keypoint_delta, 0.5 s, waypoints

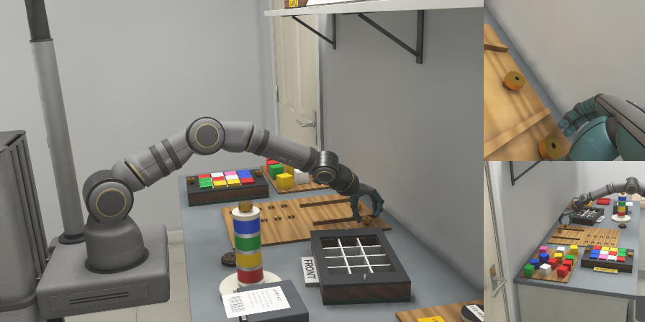R 304 545 1261, 16 98 7, 90 -17 40, 42, tips 13 12 105, 17 67 106, 4 65 106. Base. Camera 1493, -2 28 96, 100 7 0

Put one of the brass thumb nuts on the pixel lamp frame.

R500509500516498506484503492t500508500i500489500m499489500 B500500500
